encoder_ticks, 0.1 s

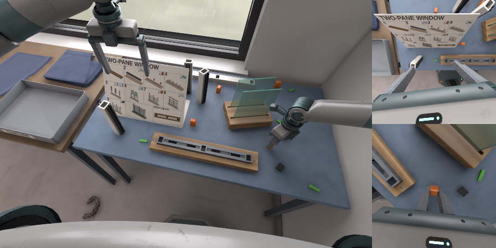R joints 73 51 -115 96 72 -55 15, 536 -360 51, 0 0 -100, 62 -79 0, 26. L joints 82 44 -74 102 86 -101 58, 610 251 374, 0 0 -100, 0 -100 0, 128. Torso joints 876. Base. Head 5 57. Camera 127 5 807, 54 5 -84, 8 -100 0
2883,2630,745,3143,2872,1424,2217,26,2977,2544,1206,3213,3028,897,2703,128,876,0,0,2048,2102,2695

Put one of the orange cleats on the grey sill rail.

2922,2638,737,3238,2851,1380,2162,0,2977,2545,1206,3213,3028,897,2703,128,876,0,0,2048,2102,2695
